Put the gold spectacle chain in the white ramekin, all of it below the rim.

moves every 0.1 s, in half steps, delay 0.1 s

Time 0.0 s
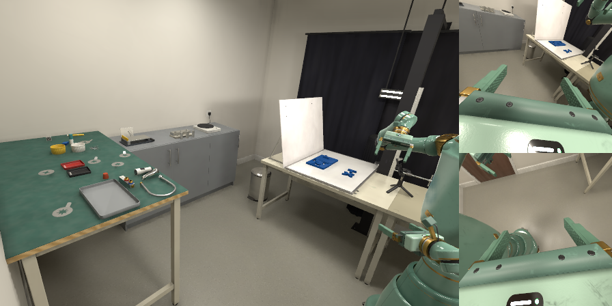C520 R708587518458579455426498567110e751589595 L671625432493522597600496508110e743629364

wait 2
B501499500
B503499501
B504498502
B505497502
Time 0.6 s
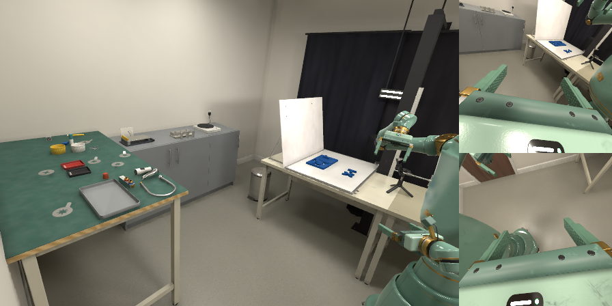C520 R708587518458579455425498567110e751589596 L671625432493522597600496509110e743629364

B507497502
B508496502
B509496503
B510495504
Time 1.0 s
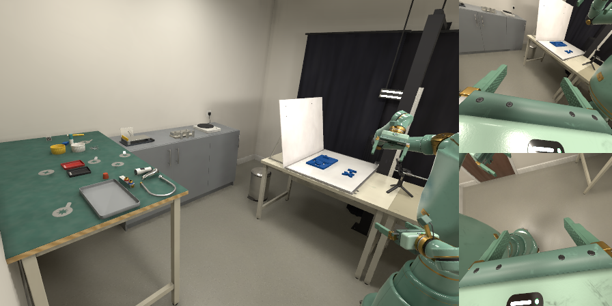C520 R705587520458579455425498566110e748589598 L668625434492522597599496509110e741629366

B512494504
B513494504
B514493504
B516492505
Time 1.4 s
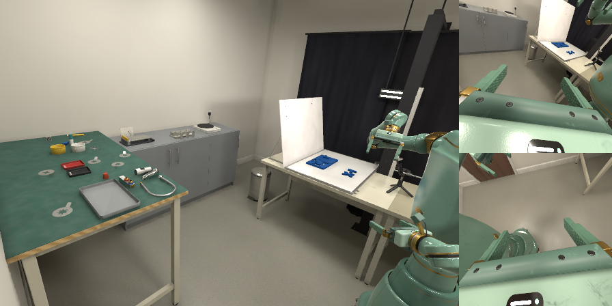C520 R700587523459579454424498565110e742589601 L664625436491522597599496510110e738629370

B517492506
R500500500 B518492506
L500500500 B519491506
B520490506
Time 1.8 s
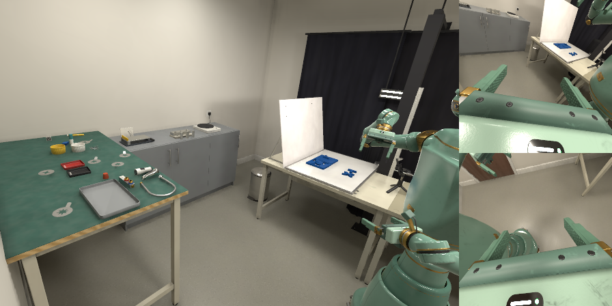C520 R692587527460579453423498564110e734589606 L658625440489522597599496512110e734629374

B521490507
B522489507
B523489507
B524489508
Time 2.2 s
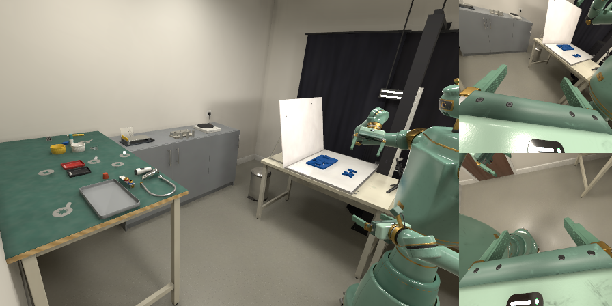C520 R683587533461579453422498562110e723589612 L651625445487522597599496514110e728629380

B525488508
B526487508
B527487509
B528487510
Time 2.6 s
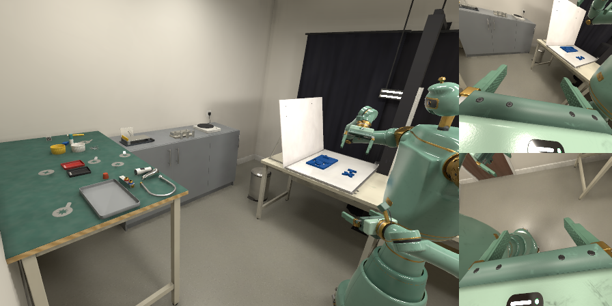C520 R673587538462579452420498560110e711589619 L643625450485522596599496517110e721629387

B529486509
B529486509
B530486510
B530485510
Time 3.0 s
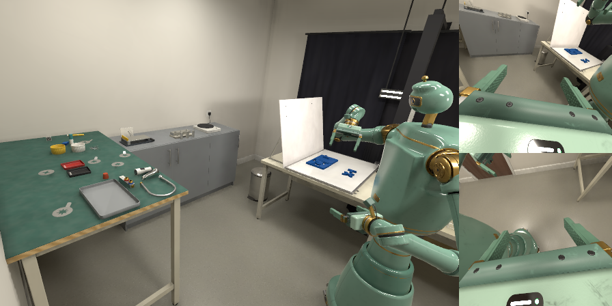C520 R660587545463579451418498558110e696589626 L633625455482522596598496520110e713629395

B531485510
B532485510
B533484511
B533484511
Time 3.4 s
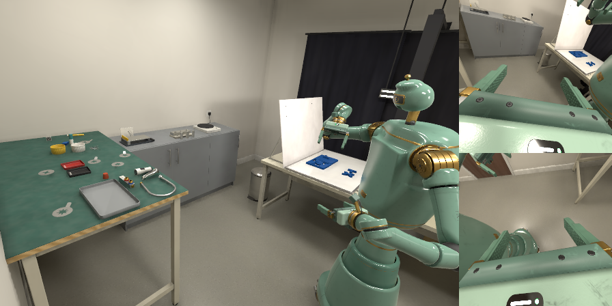C520 R646587551465579449417498555110e680589633 L622625461479522595597496523110e704629403

B533484511
B534484511
B534484511
B534484511
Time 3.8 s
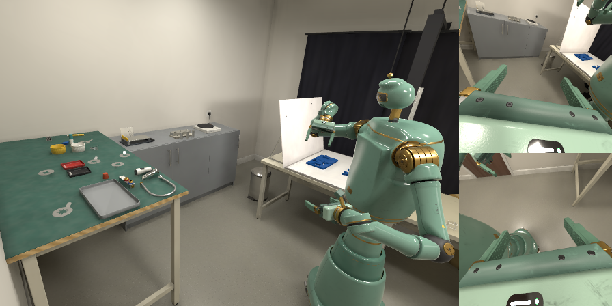C520 R631587558466579448415498552110e662589641 L610625466475522594596496526110e694629412

B535484511
B535483511
B535483511
B535483512
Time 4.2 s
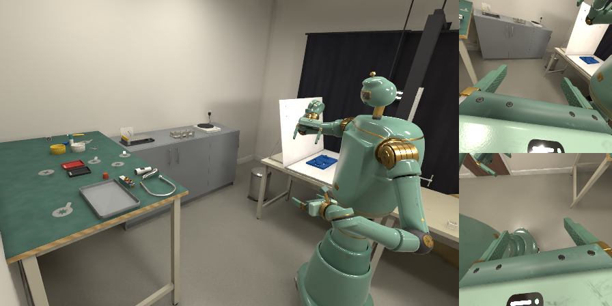C520 R615587564468579447413498549110e643589648 L597625472472522594596496529110e683629420

B535483512
B536483511
B535484511
B535483512
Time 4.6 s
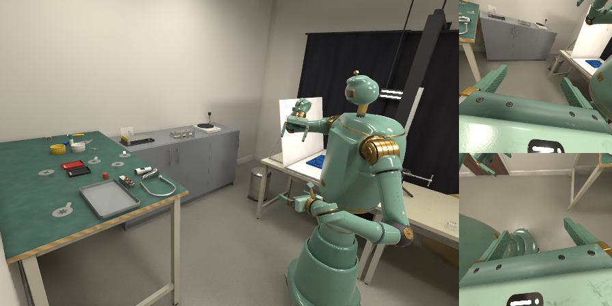C520 R599587570470579446411498546110e624589655 L584625477469522592594496533110e672629428

B535483512
B535484511
B535484511
B534483511
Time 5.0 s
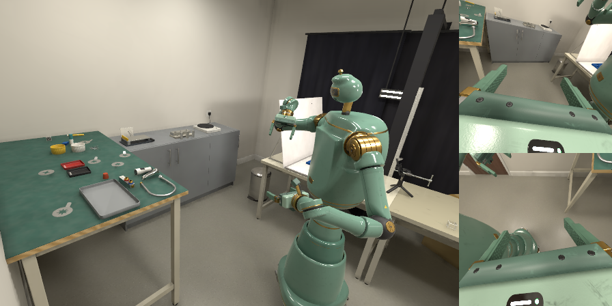C520 R583587574472579445410498543110e605589660 L571625481466522591593496536110e661629436

B533484511
B533484511
B533484511
B533485510
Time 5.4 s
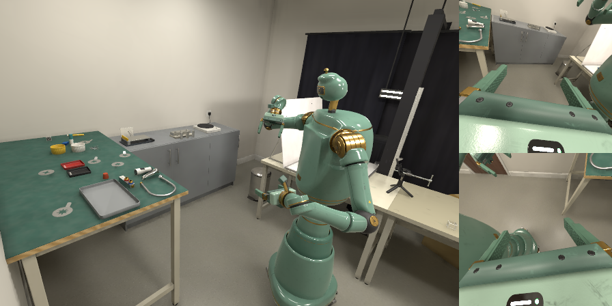C520 R567587579474579444408498540110e586589665 L559625485463522590592496539110e650629443

B533485510
B531485510
B531485510
B530485510
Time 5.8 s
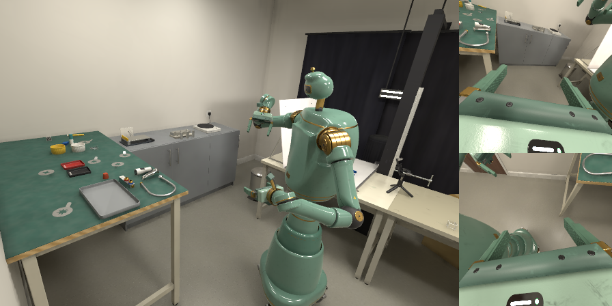C520 R552587582476579443407498537110e568589669 L546625489460522589591496542110e639629449

B529486510
B529486509
B528486509
B527487509
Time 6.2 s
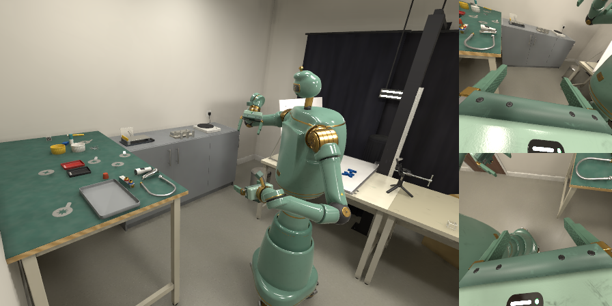C520 R538587585477579443406498534110e551589673 L535625492457522588589496545110e629629455

B526488508
B525488508
B525488508
B524489508
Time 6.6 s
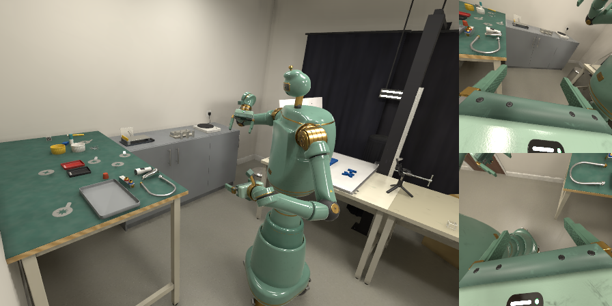C520 R526587587479579442405498532110e536589675 L525625494455522587588496547110e619629459

B522489507
B521490507
B520490507
B519491506
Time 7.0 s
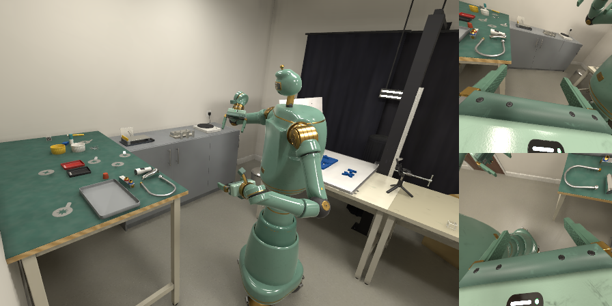C520 R515587589480579442405498530110e523589677 L517625495453522585587496549110e611629463

B518491506
B517492505
B516493505
B514493505
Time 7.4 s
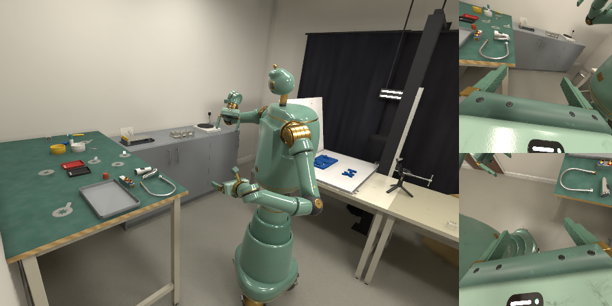C520 R506587590481579441404498528110e513589679 L510625497452522585586496550110e605629466

B513493504
B512494504
B511495504
B509496503
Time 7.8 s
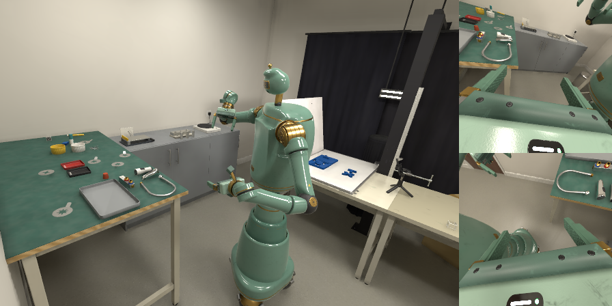C520 R500587591482579441404498527110e505589679 L505625497451522584586496552110e600629468

B508496502
B507496502
B506497502
B504498502
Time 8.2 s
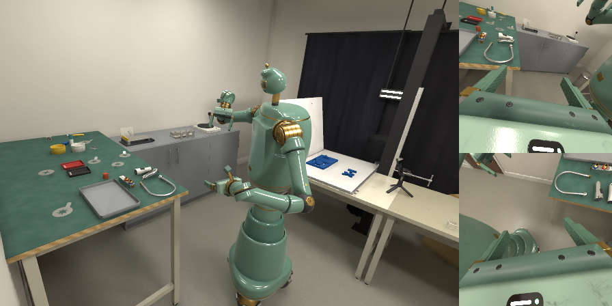C520 R496587591483579441404498526110e500589680 L502625498450522584585496552110e597629470

B503499501
hold
B501499501
B502496503
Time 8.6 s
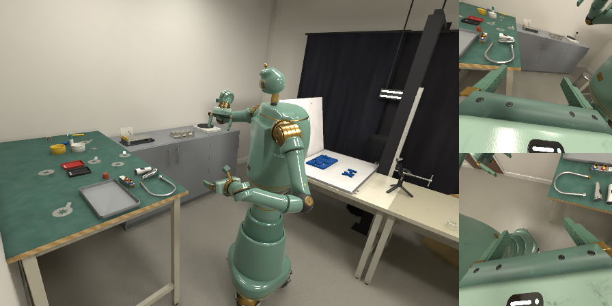C520 R495587591483579441403498526110e499589680 L501625498450522584585496552110e596629470

B504492505
B507488508
B509483512
B511479515
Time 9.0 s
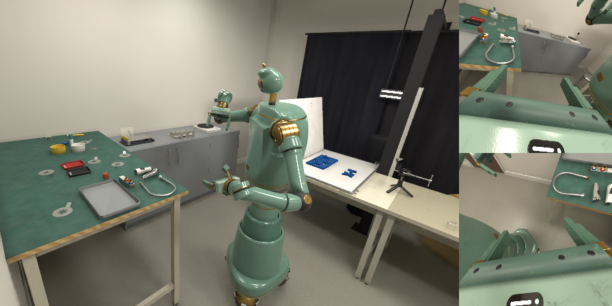C520 R492587593484579441403498524110e495589682 L500625500448522582584496554110e595629473

B514475518
B517471521
B519467524
B521464526
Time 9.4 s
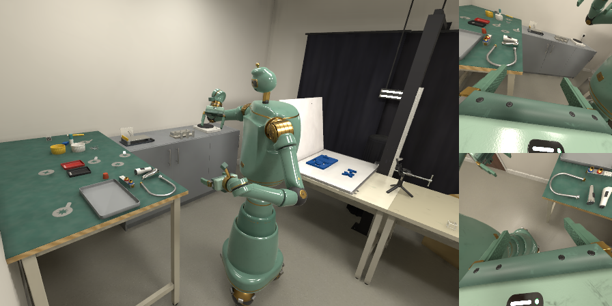C520 R483587598487579440402498518110e481589686 L496625505443522579581496559110e593629483

B523460528
B524457530
B527454533
B529451536
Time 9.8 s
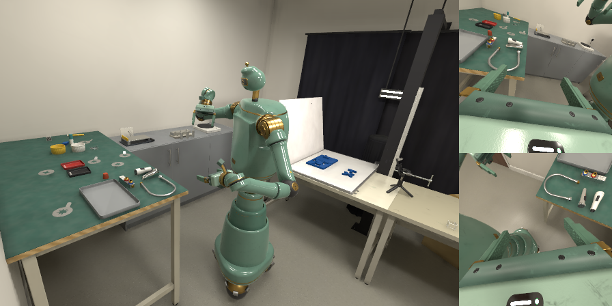C520 R468587605493579439400498509110e459589692 L489625514436522574575496566110e588629500

B530449537
B531446538
B532444540
B534443541
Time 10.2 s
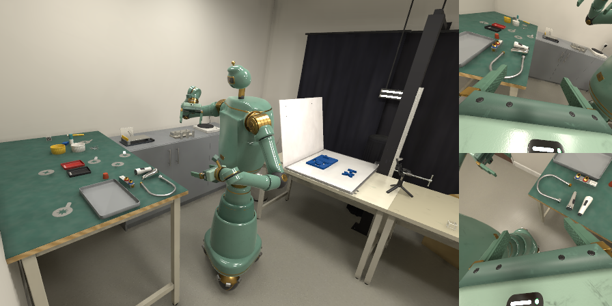C520 R448587611500579438400498498110e430589697 L479625523428522566567496574110e579629521

B535441542
B535441543
B536440544
B537439544
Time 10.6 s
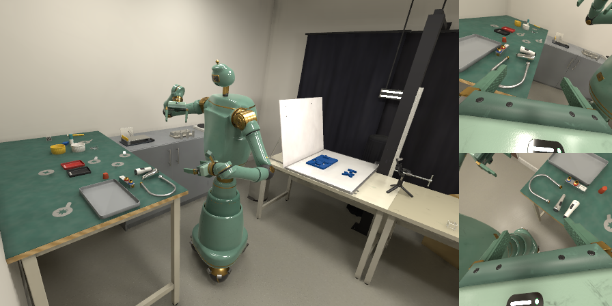C520 R424587616508579439401498485110e396589698 L467625533420522556557496582110e567629543

B536439543
B535439543
B536440543
B535441543
